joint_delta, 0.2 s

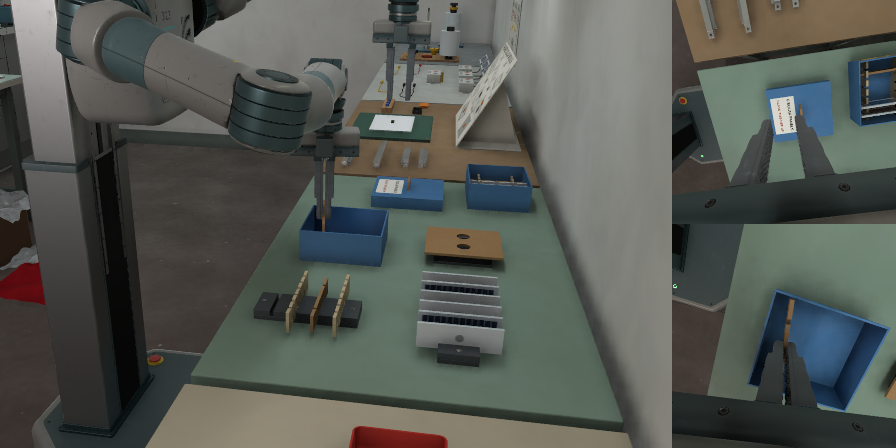R joints 79 35 -92 127 -103 89 -7, 454 -123 76, 0 0 -100, 99 16 0, 4. L joints 120 44 -120 110 -72 75 -31, 566 249 238, 0 -1 -100, 100 0 0, 30. Torso joints 708. Base. Camera 665 -1353 557, -14 92 -38, 99 16 2

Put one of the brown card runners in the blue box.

R461500488488451488582496 B500500500
